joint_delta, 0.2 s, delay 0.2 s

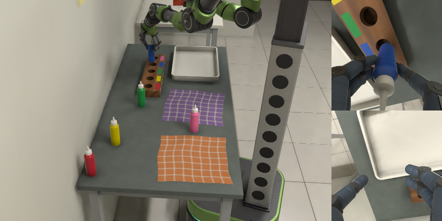R joints 21 -5 110 -34 -83 -124, 418 -420 189, 0 0 -100, -17 99 0, 60, tips 0 -39 145, 12 38 146, -12 38 146. L joints -41 30 53 -17 -46 -142, 564 -189 129, -3 -12 -99, 97 -24 0, 27, tips 0 22 145, 12 -22 147, -12 -22 146. Torso joints 752. Base. Camera -145 1530 1022, 28 -77 -57, -94 -34 0

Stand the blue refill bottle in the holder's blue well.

R500500500500500500501t500500500i500500500m500500500 L499495478497523511486t500487496i500513496m500512497 B500500500
